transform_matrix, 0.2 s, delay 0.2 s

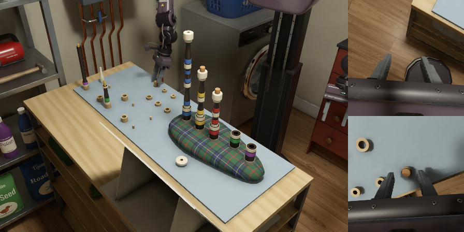R 310 -444 56, 26 -15 -95, -49 -87 0, 45. L 260 351 141, 34 6 -94, 18 -98 0, 56. Base. Camera 1388 502 903, -63 -49 -60, -61 79 0
right matrix: 0.832 -0.491 0.258 0.310 -0.469 -0.871 -0.147 -0.444 0.297 0.001 -0.955 0.056; gripper: 0.045
left matrix: 0.924 0.176 0.341 0.260 0.165 -0.984 0.059 0.351 0.346 0.002 -0.938 0.141; gripper: 0.056
base: 0.000 0.000 0.000

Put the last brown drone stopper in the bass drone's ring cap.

right matrix: 0.832 -0.491 0.257 0.314 -0.469 -0.871 -0.146 -0.446 0.296 0.001 -0.955 0.039
left matrix: 0.924 0.176 0.340 0.260 0.166 -0.984 0.059 0.351 0.345 0.002 -0.939 0.141
